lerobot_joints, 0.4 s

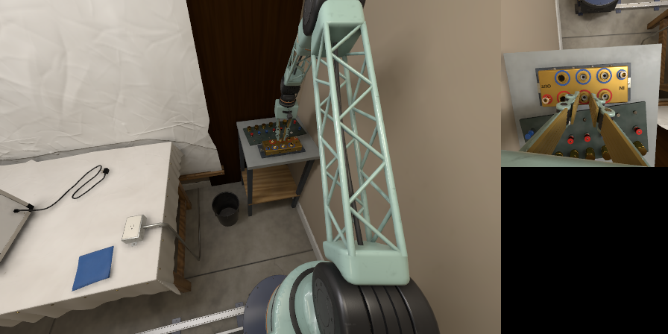R joints 12 58 85 0 37 0, 901 -188 84, 0 0 -100, 20 98 0, 27. Torso joints 254. Camera 55 194 859, 63 -13 -77, -20 -98 0
{"j1.pos": 12.1, "j2.pos": 57.7, "j3.pos": 85.4, "j4.pos": -0.2, "j5.pos": 37.0, "j6.pos": -0.4, "grip.pos": 15, "t1.pos": 253.9}

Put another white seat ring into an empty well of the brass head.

{"j1.pos": 12.3, "j2.pos": 57.3, "j3.pos": 84.5, "j4.pos": -0.1, "j5.pos": 38.2, "j6.pos": -0.6, "grip.pos": 15, "t1.pos": 253.9}
